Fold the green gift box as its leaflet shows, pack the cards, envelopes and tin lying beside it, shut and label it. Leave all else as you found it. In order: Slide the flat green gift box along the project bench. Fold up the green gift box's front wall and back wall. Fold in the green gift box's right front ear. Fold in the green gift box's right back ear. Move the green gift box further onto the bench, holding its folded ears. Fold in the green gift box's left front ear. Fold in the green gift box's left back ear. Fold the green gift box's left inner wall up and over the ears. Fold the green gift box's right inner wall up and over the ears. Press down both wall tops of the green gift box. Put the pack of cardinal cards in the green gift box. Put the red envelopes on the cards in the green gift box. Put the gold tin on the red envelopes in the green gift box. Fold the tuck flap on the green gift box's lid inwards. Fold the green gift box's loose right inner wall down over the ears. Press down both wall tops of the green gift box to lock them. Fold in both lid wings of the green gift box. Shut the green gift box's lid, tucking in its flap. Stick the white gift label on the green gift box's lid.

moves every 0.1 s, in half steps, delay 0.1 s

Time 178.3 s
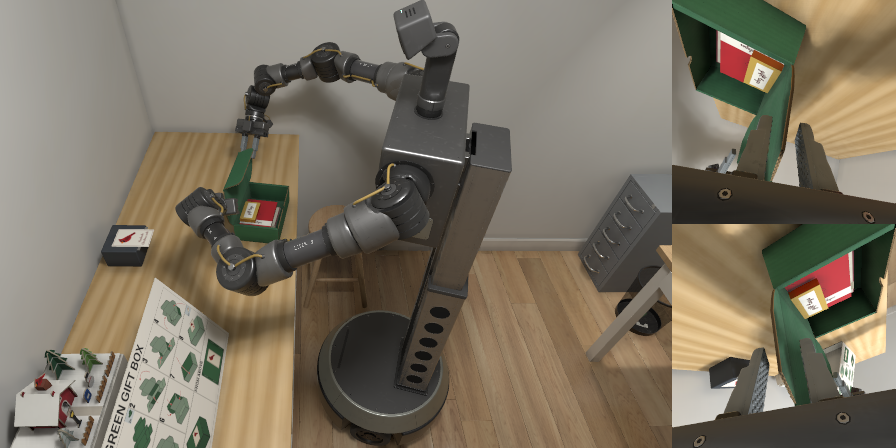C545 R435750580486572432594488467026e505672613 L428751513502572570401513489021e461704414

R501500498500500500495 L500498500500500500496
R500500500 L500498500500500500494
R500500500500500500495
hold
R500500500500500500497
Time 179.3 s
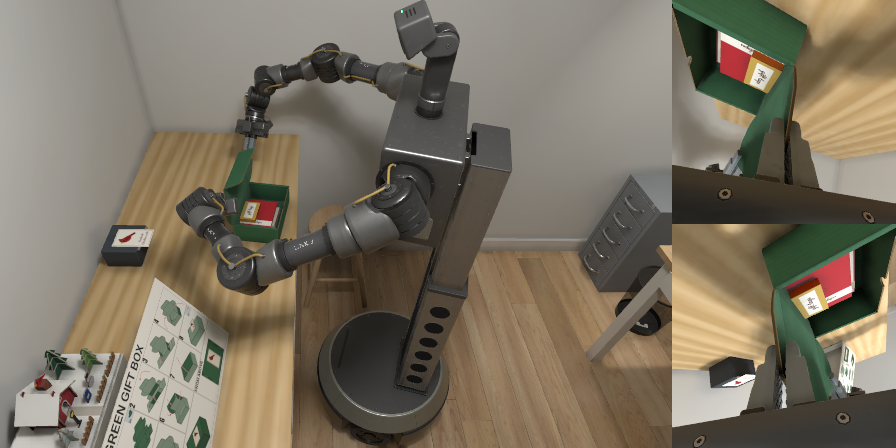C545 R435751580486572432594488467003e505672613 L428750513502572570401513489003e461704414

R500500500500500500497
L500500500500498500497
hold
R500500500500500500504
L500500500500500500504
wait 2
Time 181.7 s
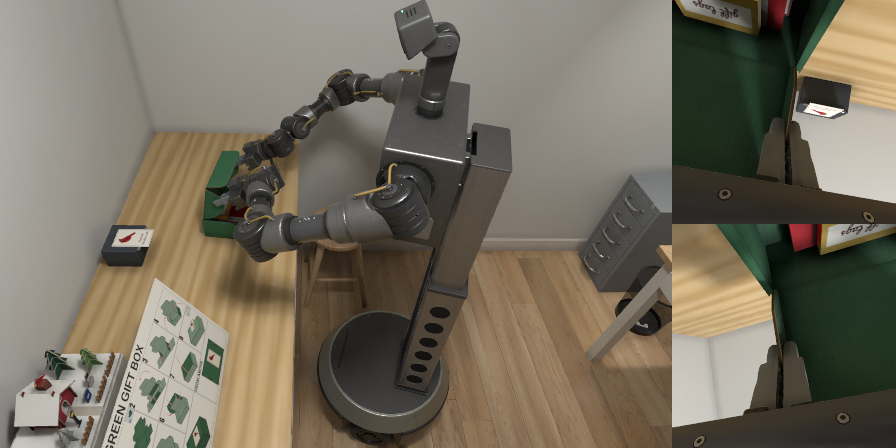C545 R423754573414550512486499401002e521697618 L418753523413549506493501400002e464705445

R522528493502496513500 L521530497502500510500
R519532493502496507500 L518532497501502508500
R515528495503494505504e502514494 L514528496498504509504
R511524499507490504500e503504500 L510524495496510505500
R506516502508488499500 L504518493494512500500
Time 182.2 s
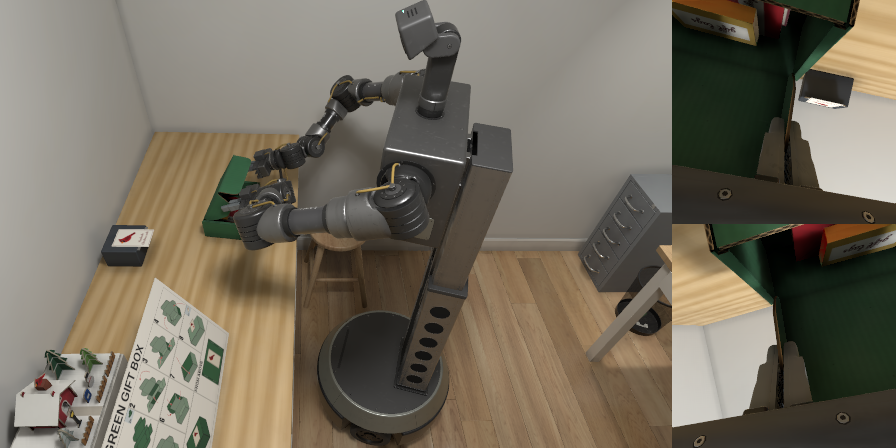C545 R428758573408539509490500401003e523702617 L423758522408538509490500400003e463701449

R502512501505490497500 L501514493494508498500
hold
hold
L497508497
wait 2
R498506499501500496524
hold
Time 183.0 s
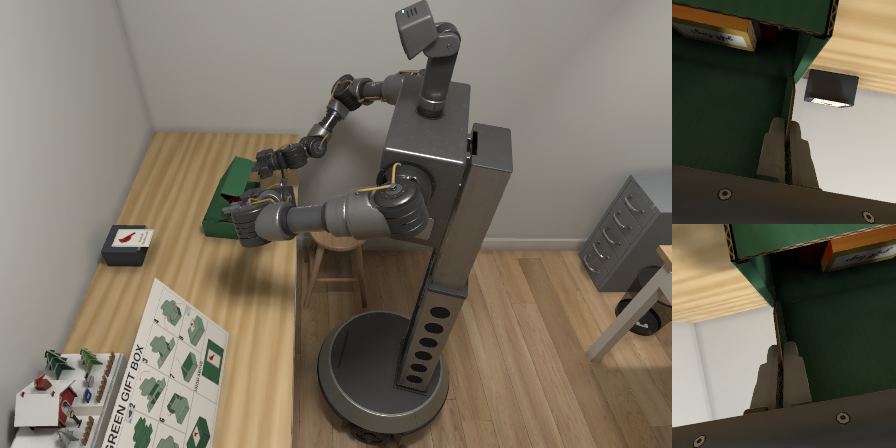C545 R429759573408539507494502400002e524701618 L423759522408538512486498401002e462700449

hold
R497506497501498498500
hold
hold
hold
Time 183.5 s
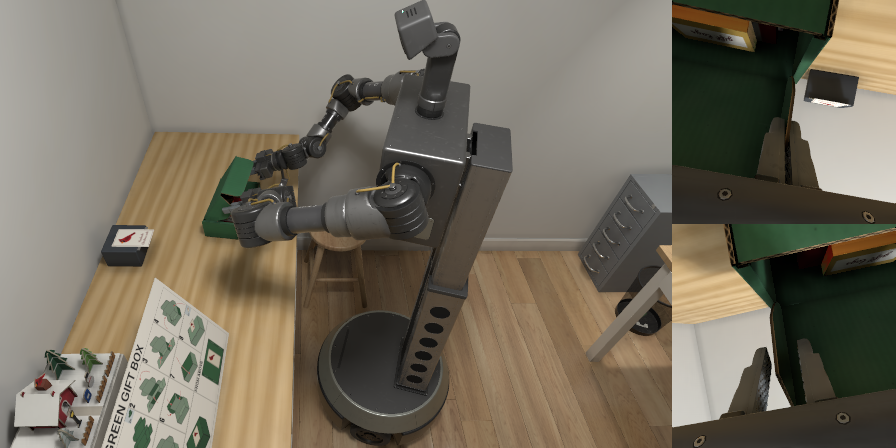C545 R428760573409540506494503400026e524701618 L423759522408538512486498401002e462700449

hold
R524492500
R572476500
R584474507e545492534
R552484522e532486528
R515494540500500500495
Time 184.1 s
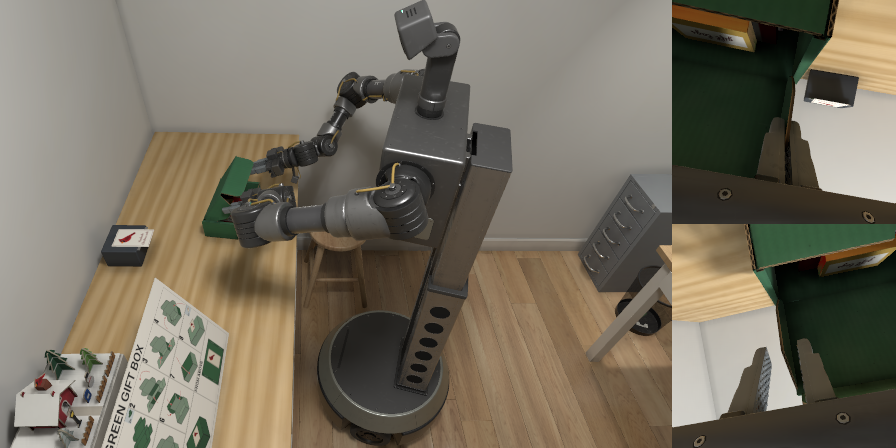C545 R442756574409540506494502400026e531699624 L423759522408538512486498401002e462700449

R498496562
R488474562500492500495
R477442538501478496495
R462428498499468492500e499410531
R443440455499464492495e463426505
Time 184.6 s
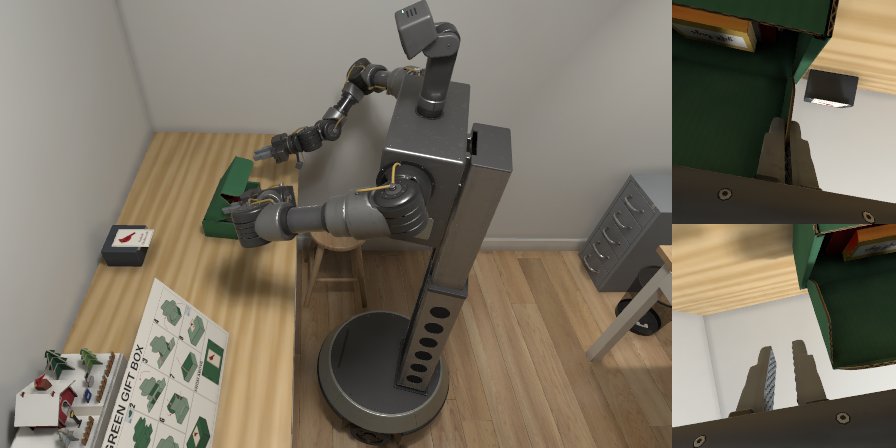C545 R439747586409541497504503400017e537684634 L423759522408538512486498401002e462700449

R430456425499462492500
R431468412501462490496
R440478405501464493500
R456494395501464493497e429484456
R471508408501470493500
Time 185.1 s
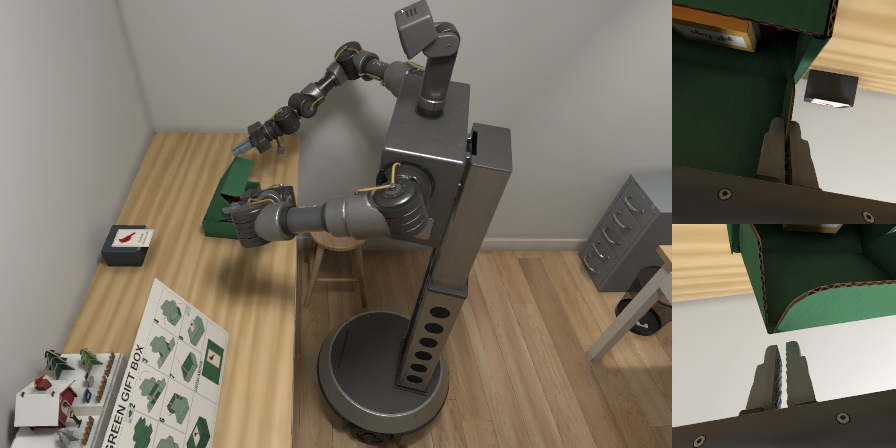C545 R423738565418548467538501408000e520676625 L423759522408538512486498401002e462700449

R483516440500480494500
R494524471
R501528490500498500500
R503522500
R500510500
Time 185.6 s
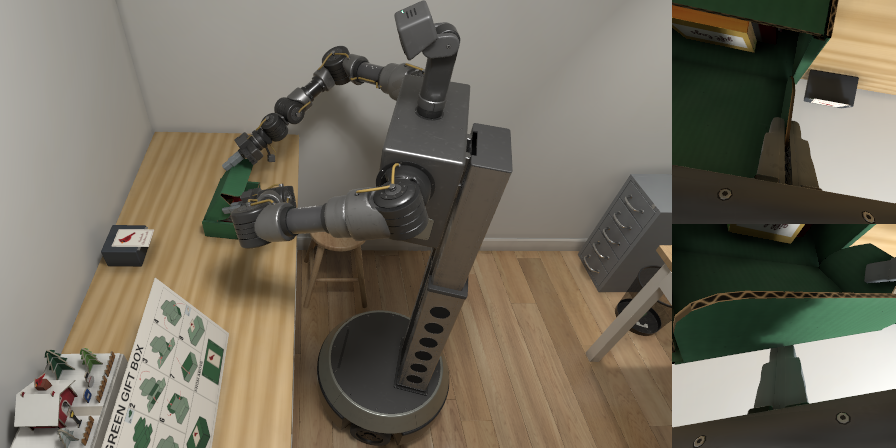C545 R420743553425550457549500413000e514679621 L423759522408538512486498401002e462700449

hold
hold
L497506497500500497524
hold
hold
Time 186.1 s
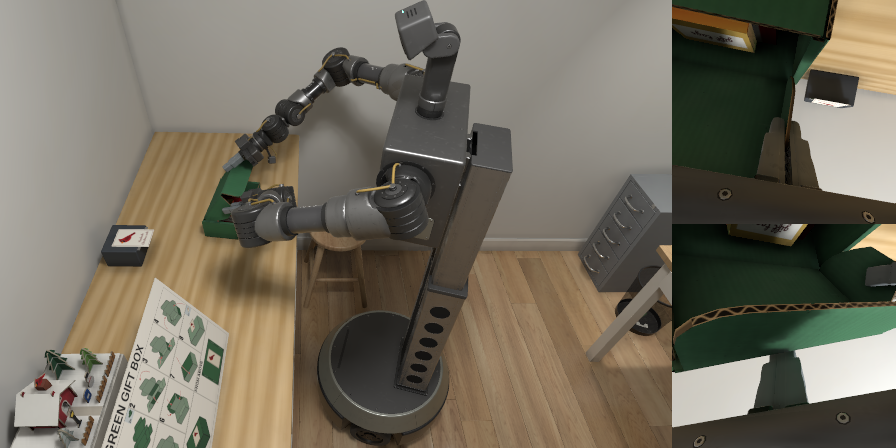C545 R420743553425550457549500413000e515679621 L424759522408538512486498401008e462700449

hold
hold
hold
hold
hold
L525492496
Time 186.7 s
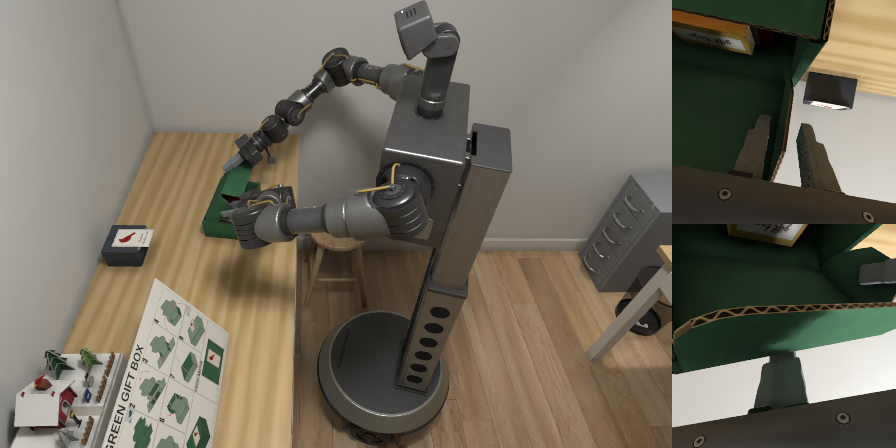C545 R420743553425550457549500413000e514679621 L423760521409539512486498401026e462701448

L571476486
R502506501 L582472476
R504506501 L549484469
R507510501 L510494455500498500495
R511512499 L489496437
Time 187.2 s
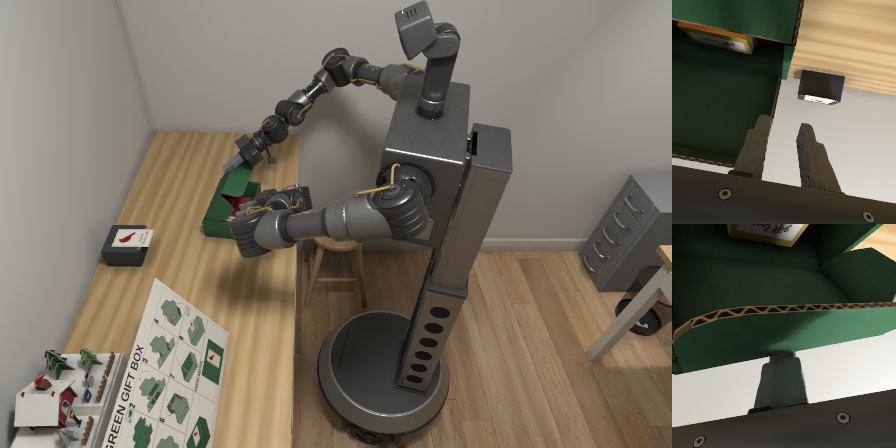C545 R421743553425550457549500413000e515679621 L436755514409540512486498401025e462702441

R516516500 L494486444498506499495
R517518499 L514472475498520493495
R517520499 L529464515496528489500
R516518500 L531468549495528490495
R511516502 L527478569497528492500
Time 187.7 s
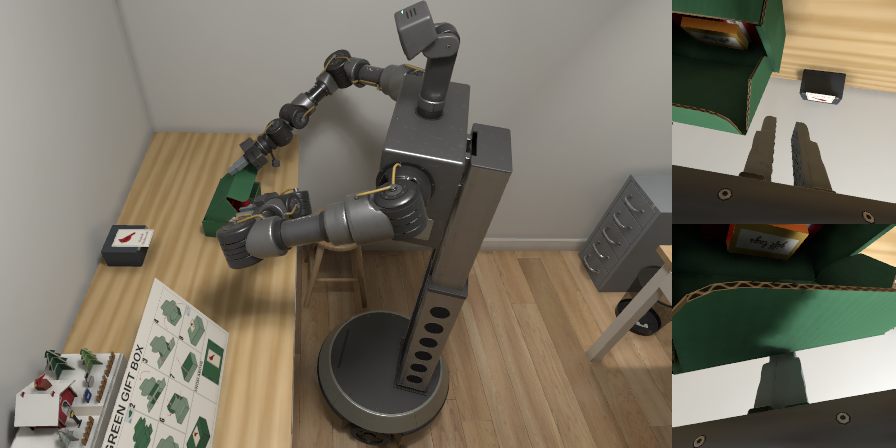C545 R425747553425550457549500413000e517682622 L440748512415546526469497405011e458698431

R507512501 L523484576498530490497
Re498496499 L515490577496530489500
L508498579496530489497
L501504581498530490500e499492531
L497506580498532490500e495482533
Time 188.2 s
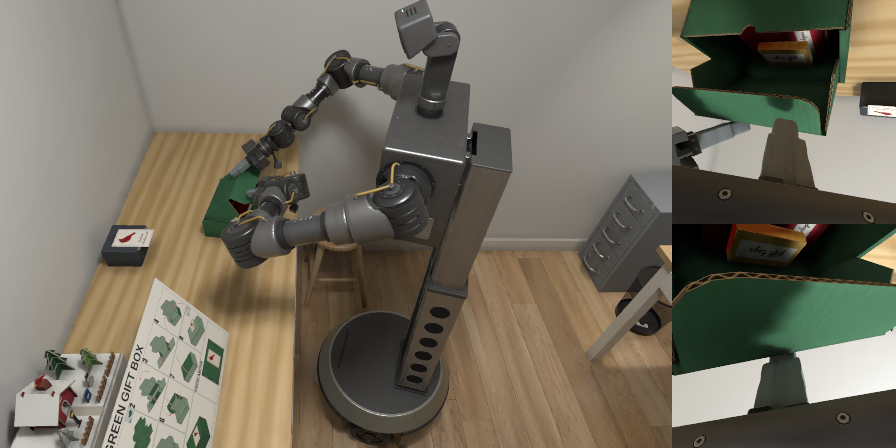C545 R426748552425550457550500413000e517682622 L444747533430554546444499417000e460700436

L497504561497524492500e496488523
L499502528498512496500
hold
hold
hold
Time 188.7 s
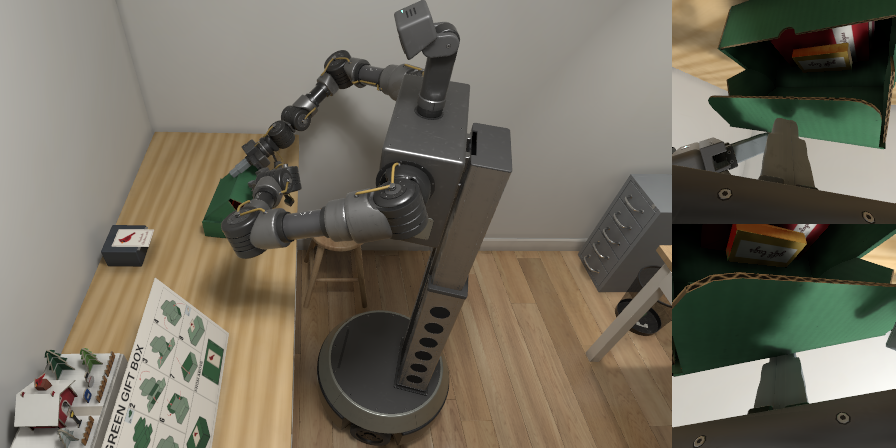C545 R426748552425550457550500413000e517682622 L444747541437557553435500424000e459698440

L493516502
L488530505
L488534505
L492530503
R502504501 L494530500
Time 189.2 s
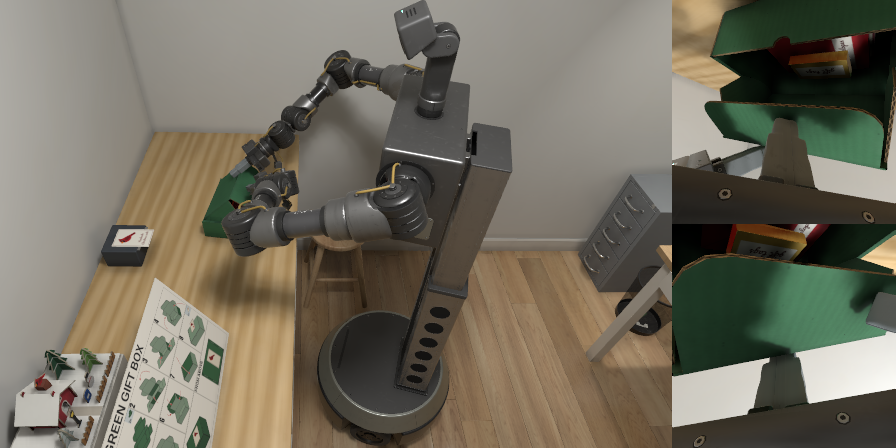C545 R426748552425550457550500413000e517682622 L441753542437557553435500424000e459698441

R506506500 L494532500e502500507
R513516501 L497538500e504502511
R518522500 L501540498e505506510
R517524499 L504536498e506510508
R514522499 L501530498e505508507
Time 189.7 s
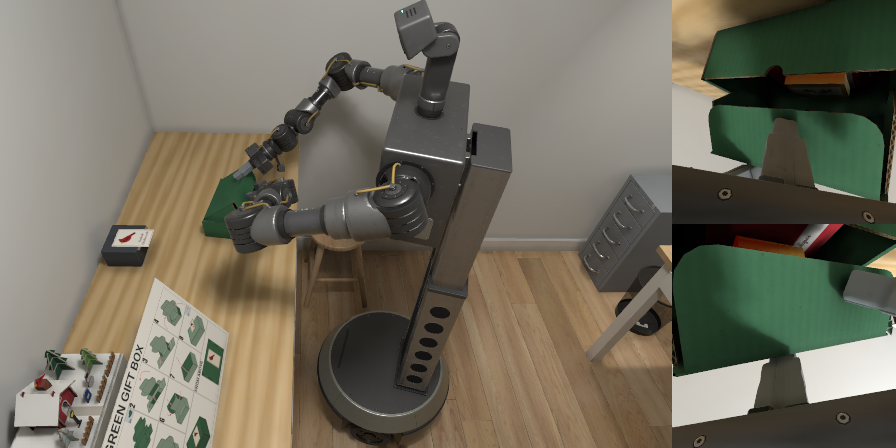C545 R429752553425550457549500413000e519685622 L441762542437557553435500424000e460699443

R511518496 L498524499
R510516498 L496520499
R507516498 L494518500
R507514498 L494516500
R508516499 L494514500
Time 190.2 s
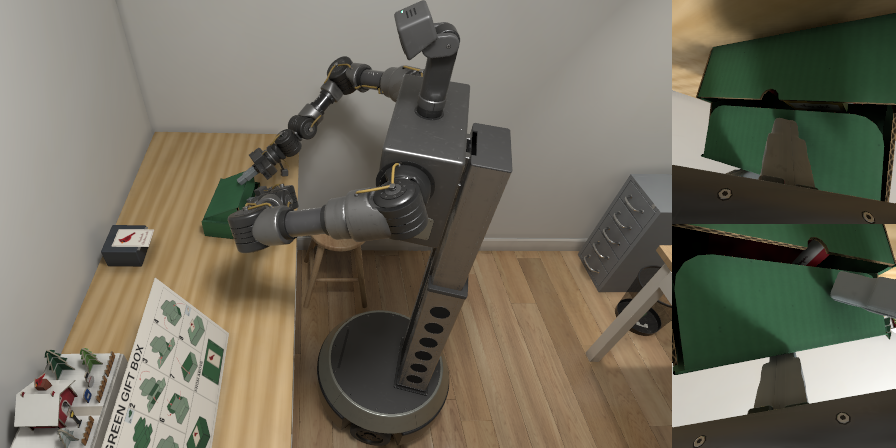C545 R432757552424550457549500413000e520688622 L441768542437557553435500424000e462701445

R510516498 L494512500
R510516498 L494506500
R508516499 L497502500
L497498500
R506510500
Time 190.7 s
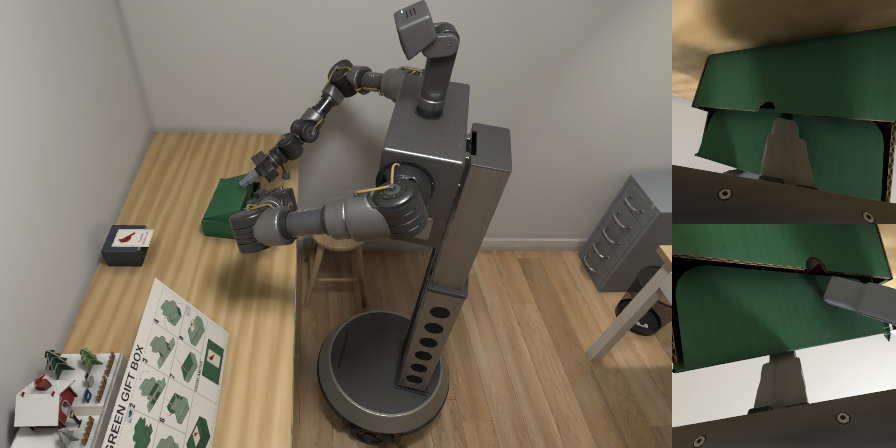C545 R433759552424549457549500413000e521690622 L440770542438557553435500424000e462702445

hold
hold
R506508500 L497498500
R508512499 L500500500
R511520499 L511498494
R514528499 L525488484
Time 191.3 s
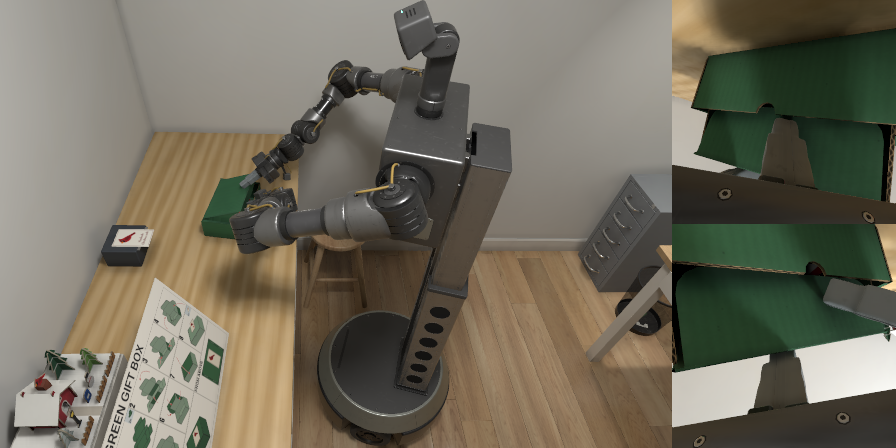C545 R434760552424549457549500413000e521691622 L441771542438557553435500424000e462702445

R511534499 L543472460e485484471
R511538499 L552462441e480474459
R506532500 L535474457e487482470
R503528500 L513490482e495494490
R500526500 Le498500499
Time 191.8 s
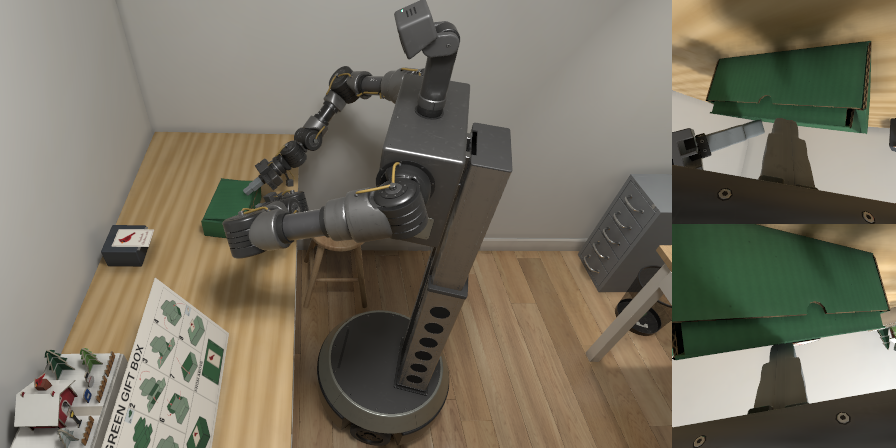C545 R436769552425550457549500413000e522696619 L450765532437557553435500424000e459698438

R499522502
R500514500
R500502500
R501484498
R500466500e495470512
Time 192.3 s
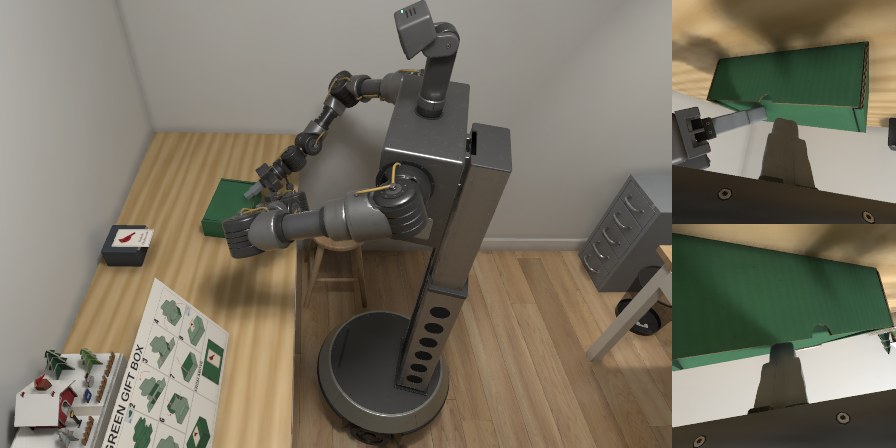C545 R436772552425550457550500413000e522698618 L450765532437557553435500424000e459698438

R499456502e495466514
R500460500
R501476498
R500490500
R500500500
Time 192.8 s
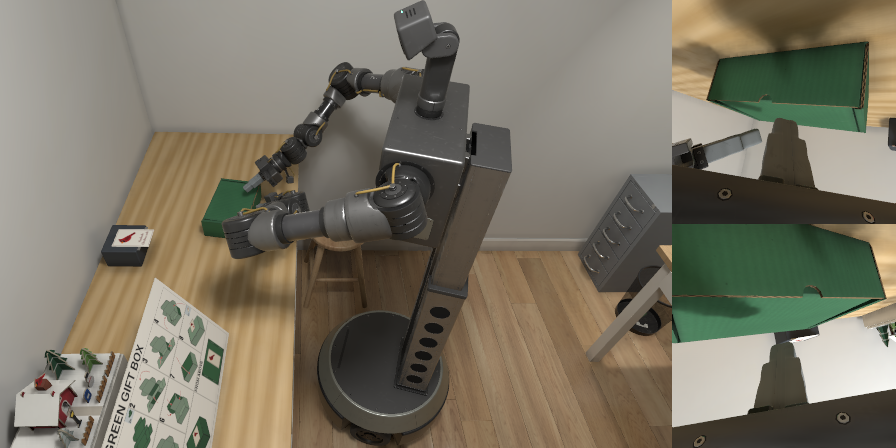C545 R436763552425550457549500413000e522692622 L450765532437557553435500424000e459698438

hold
hold
L500500500
R488490495505490494500 L492500506512492489507
R470472492513476482500 L477498517534480474500e509524478
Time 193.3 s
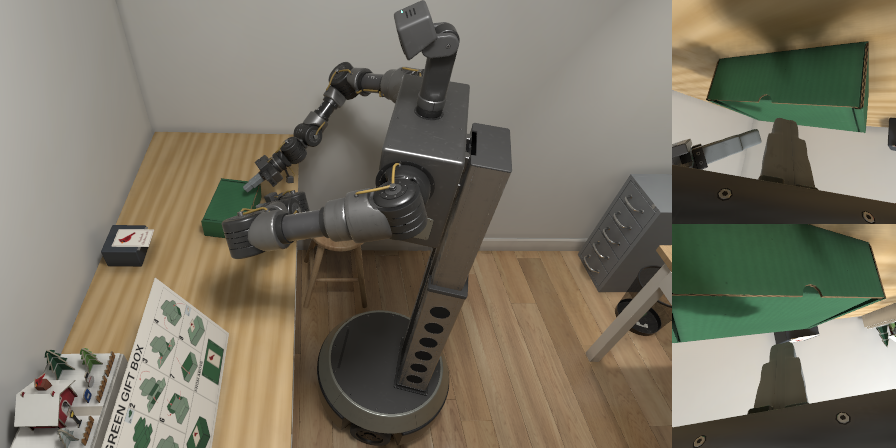C545 R436763551427552456552500415000e520690621 L450765533438557554437504422000e460700437

R447464491520468475500 L460498515549472463509e512530468
R430478489522464472500 L447494509556468461500e513532464
R439490491517472478500 L435494496556466464504e516536458
R469494496508486488500 L424492481557466468500e517536454
L414490462559464472504e519534448
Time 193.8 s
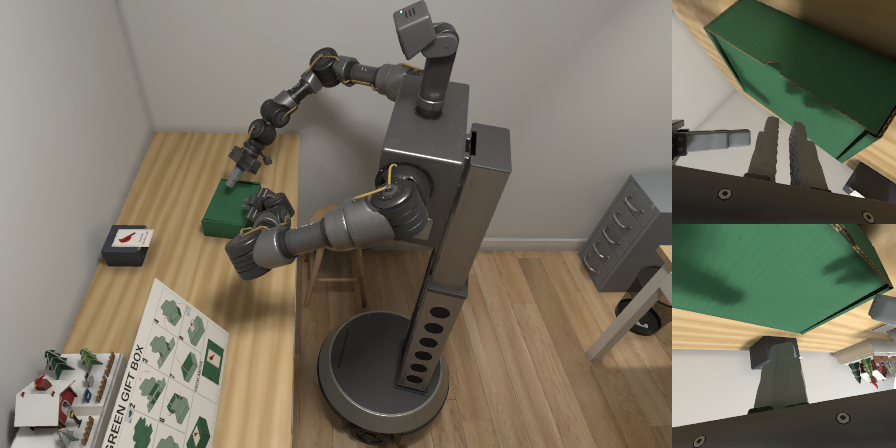C545 R422758549451570449572500430000e504675611 L434763533439549562471560425012e463709427

L407488442558462476500e522534445
L403492423556460482504e526534443
L403496404552462487500e526532446
L405498390549464493503e528528444
L416500383542466497500e529526449
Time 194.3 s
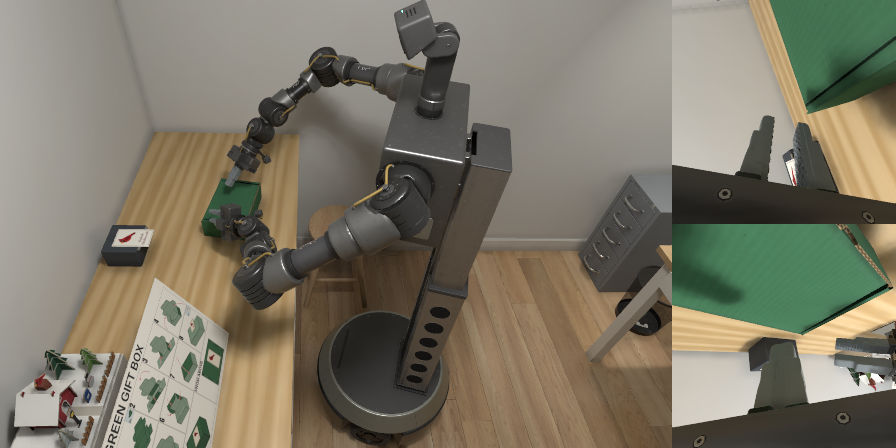C545 R422758550451570449572500430000e504675611 L411762514425531559503590456023e469715415

L428502378537468500504e529524451
L440500378533472502500e528520456
L450500384527474505500e526516462
L465502400520480504500e522512469
L475502414516484506503e518510473
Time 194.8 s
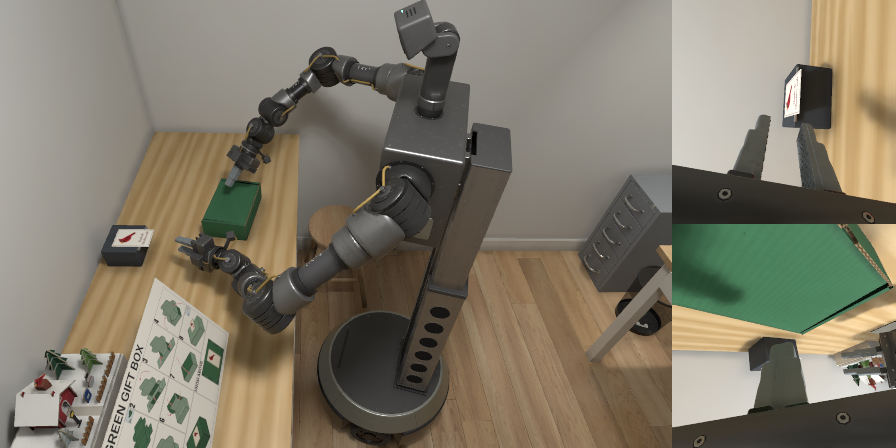C545 R422758549450570449572500430000e504675611 L393762480411513543509599490027e477721400

L476498418513484506500
L485500439510488504500
L491498471506494502500
L498500493
hold
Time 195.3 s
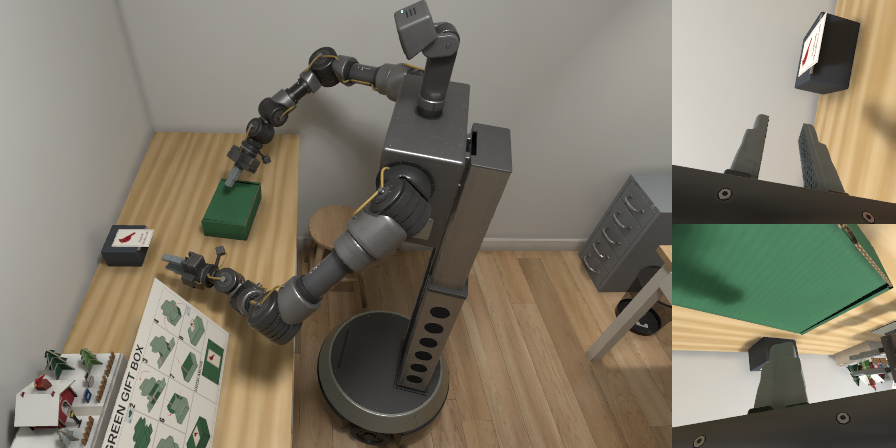C545 R422758549450570449572500430000e504675611 L390762467407507536507600498030e480723397

hold
hold
hold
L502500501
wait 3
B503500495
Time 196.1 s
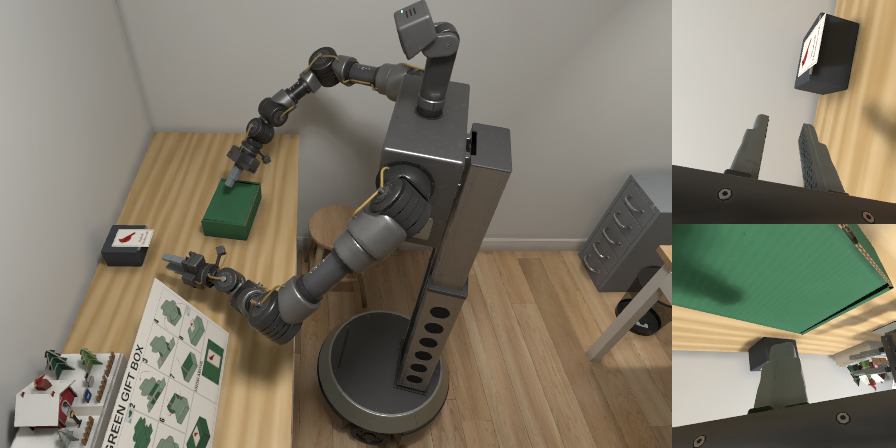C545 R422758550450570449572500430000e504675611 L390762467407507536507600498030e480723397

B511500481
R500502503 L497500503 B521499464
B526499454
L494504510 B522499460
B512499476
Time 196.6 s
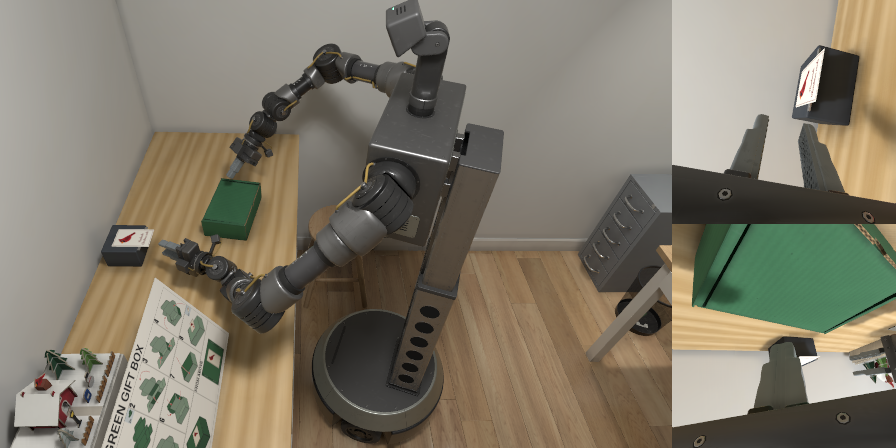C545 R421758567446570454564500424000e509675621 L380762488411507545506600497030e462723411

hold
R509488487 L510490485
R506490490 L509494487
hold
hold
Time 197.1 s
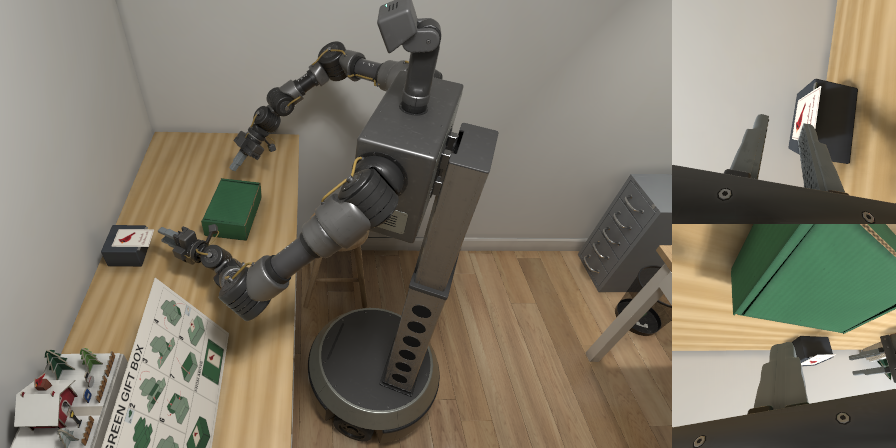C545 R423757571444570456562500422000e510675622 L380761493412506548506600497030e460723413

hold
hold
hold
hold
L482526503
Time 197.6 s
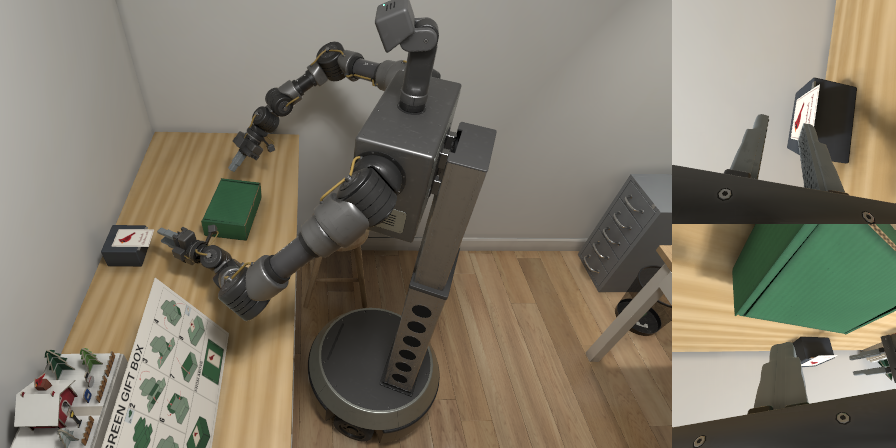C545 R422757571445570456562500422000e510675622 L380762493412507547506600497030e460723412

L462550509
L453552514e516530570
L450538517499498502495e518526580
L460524515e513518570
L468508515498498499488e506508551
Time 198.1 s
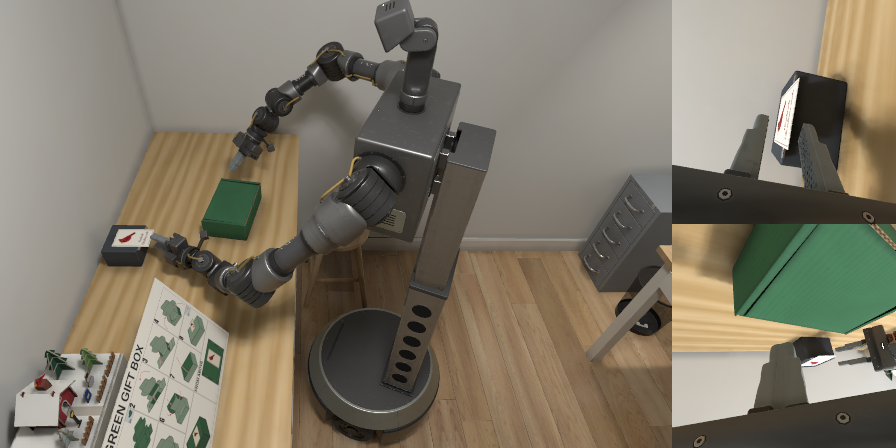C545 R421758571445570456562500422000e510675622 L369772497412506547505600497026e463729430

L475502513e504502538
L482502511500500500482
L490502505
hold
hold
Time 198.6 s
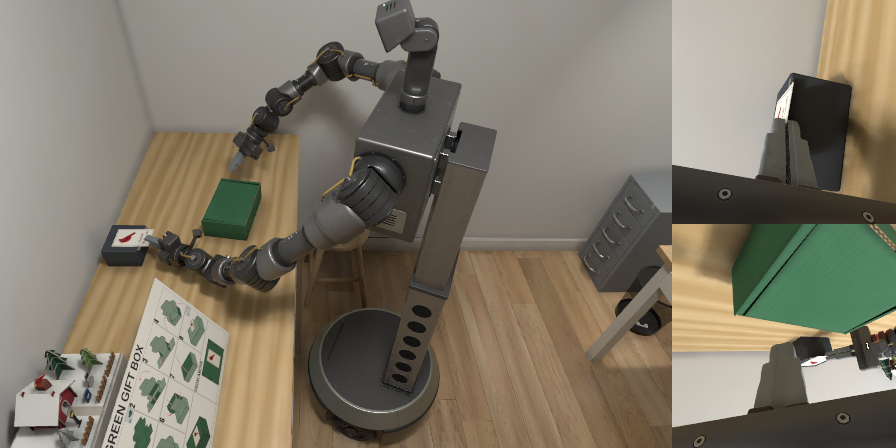C545 R422758571445570456562500422000e510675622 L364773499412506547505600497000e464730437

hold
hold
hold
hold
L500502500
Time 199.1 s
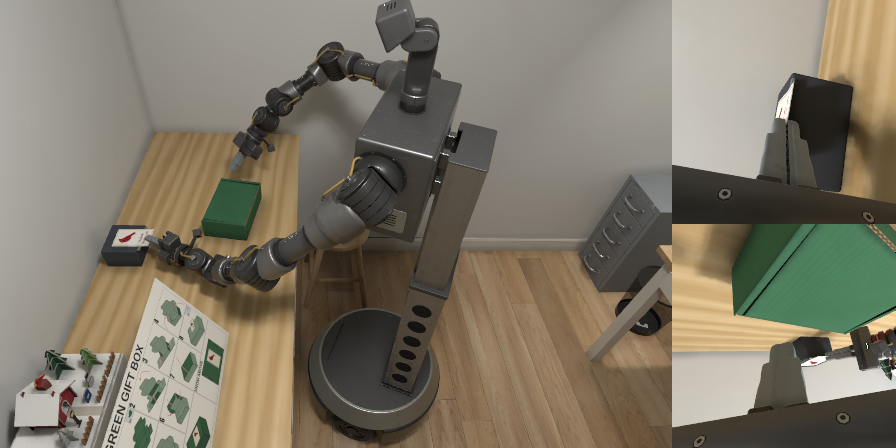C545 R422758571445570456562500422000e510675622 L364773499412506547505600497000e464730437

L508498499
L521492500
L540482500
L552468501
L568456504500502500500
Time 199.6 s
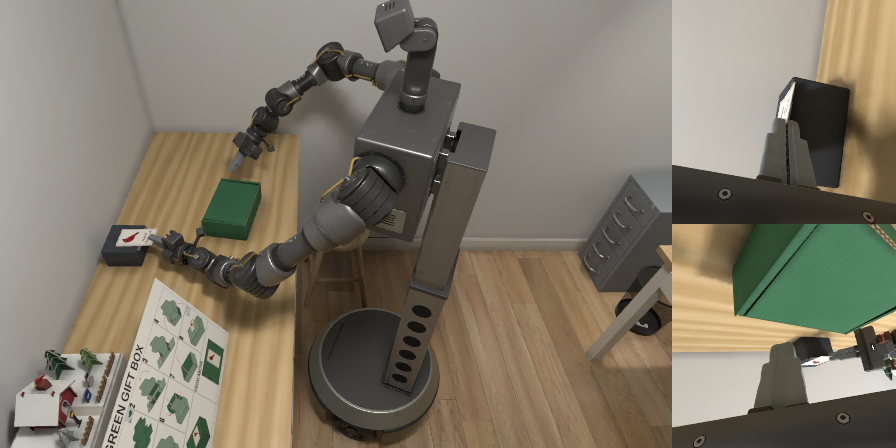C545 R421758571445570455562500422000e510675622 L368771499412507547506600497000e464730430

L580446506501504498500e503492420
L594450511500504497500e508496433
L606460516498506499500e518504452
L610474520500506500500e527514473
L615486524503506500500e535524488
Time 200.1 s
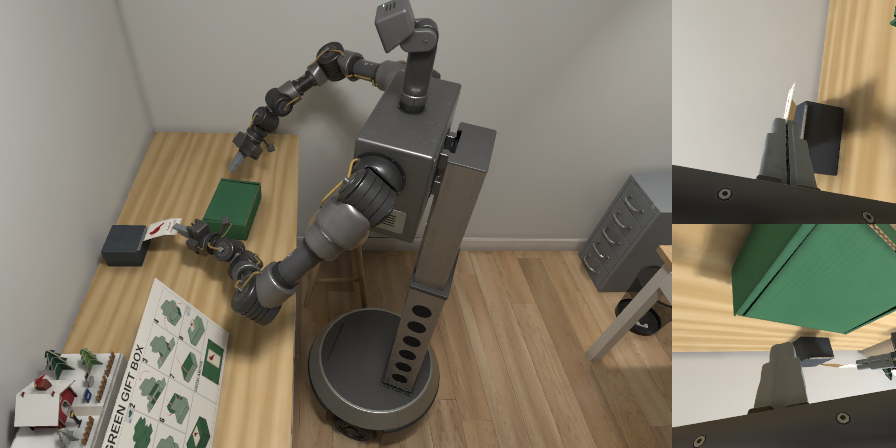C545 R421758571445570456562500422000e510675622 L394758502414509550508600496000e469731410

L615494527501506498500e541530499
L614496531500506500500e543534509
L608496541500504500500e544536526
L600498556501504498500e544538544
L577500579501506498500e537534567
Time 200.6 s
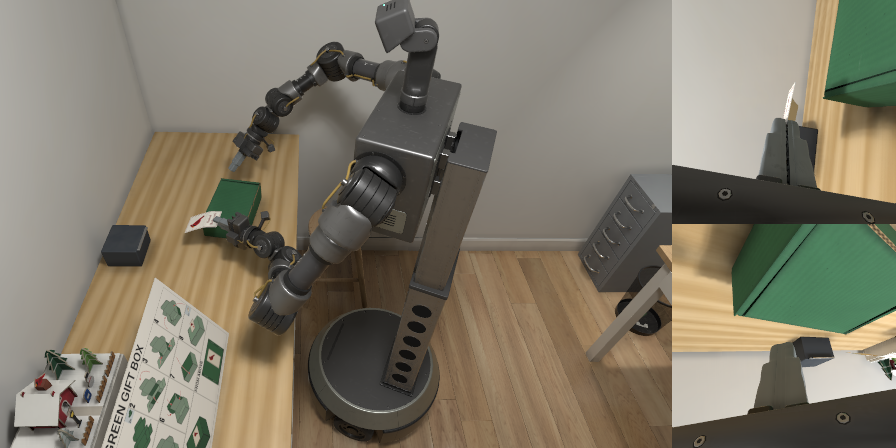C545 R421758571445570456562500422000e510675622 L422757509416510553509599495000e478738412

L556502597500506500500e528528586
L533504611500506500500e518518598
R495502496 L517510614501506498500e512508601
R478510473 L502524603500504497500e510502591
R464516450 L494536585500504497500e509498577
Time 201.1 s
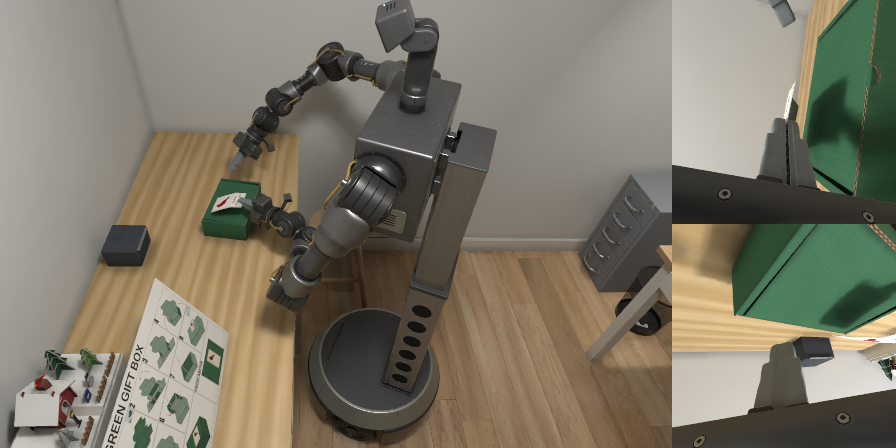C545 R421758571445570456562500422000e510675622 L435758535419510558510599496000e485744434

R473514461501502498500 L492528546e506496542
R489504485 L494510513e501498511
Le498500496
hold
hold
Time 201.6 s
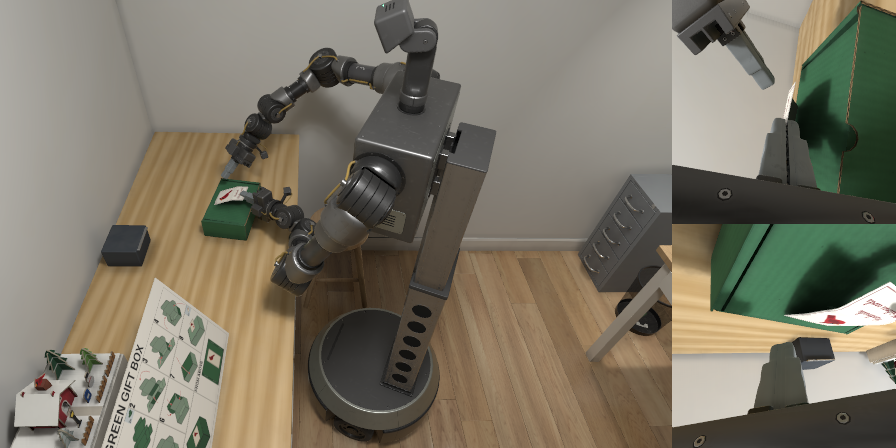C545 R416760564445571456562500421000e504677616 L434763547420511559511599495000e486744445

hold
L497502497
R497500500
hold
hold
